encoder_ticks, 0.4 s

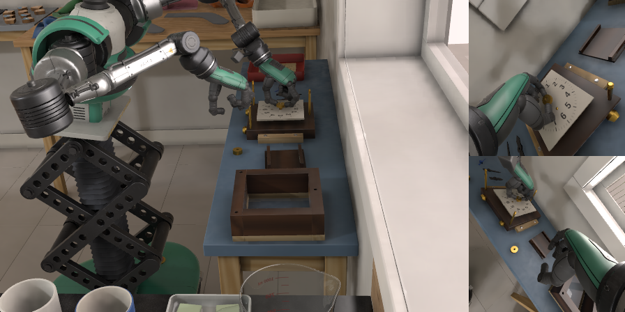R joints 98 88 -78 135 83 -64 25, 423 -236 992, 0 0 -100, 91 42 0, 20, tips 16 23 106, 17 71 108, 6 44 74, -10 40 66, -21 39 60. L joints 112 30 -110 105 62 -55 67, 537 1 903, 0 0 -100, -93 35 0, 9, tips 18 -30 106, 18 -63 107, 6 -45 62, -10 -43 56, -22 -42 51. Torso joints 217. Base. Camera 562 -1502 1552, -10 88 -47, 99 8 -7
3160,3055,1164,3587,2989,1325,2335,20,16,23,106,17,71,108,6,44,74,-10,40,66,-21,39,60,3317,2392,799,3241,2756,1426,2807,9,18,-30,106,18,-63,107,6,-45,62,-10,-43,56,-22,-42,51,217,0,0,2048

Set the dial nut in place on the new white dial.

3159,3054,1164,3587,2988,1325,2335,20,16,23,106,16,72,108,7,44,74,-10,40,66,-20,39,60,3312,2390,798,3239,2750,1428,2810,0,17,-34,105,19,-56,104,6,-45,62,-10,-43,56,-22,-41,51,217,0,0,2048
